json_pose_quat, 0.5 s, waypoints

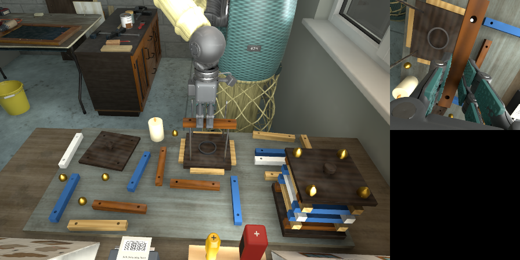R 694 -181 1051, 0 0 -100, 100 6 0, 21. Base. Camera 1261 -151 1514, -74 -8 -67, -11 99 0
{"arm": {"position": [0.694, -0.181, 1.051], "rotation": [0.003, -0.685, -0.728, 0.000], "gripper": 0.021}, "base": [0.000, 0.000, 0.000]}

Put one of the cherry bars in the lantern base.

{"arm": {"position": [0.693, -0.181, 0.958], "gripper": 0.000}}
